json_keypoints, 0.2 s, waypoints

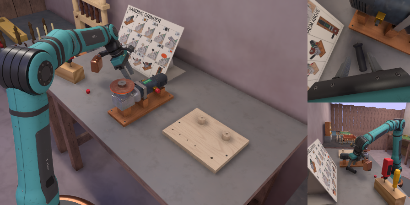R 452 587 72, 39 -16 -91, -36 -93 0, 50. Base. Camera 341 -538 810, 16 76 -63, 98 -20 0
{"arm": {"points": [404.8, 606.1, 180.9, 464.7, 619.8, 72.1, 439.5, 555.0, 72.3]}, "base": [0.0, 0.0, 0.000]}

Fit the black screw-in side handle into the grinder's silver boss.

{"arm": {"points": [405.3, 605.3, 167.3, 465.3, 619.1, 58.6, 439.9, 554.3, 58.6]}}
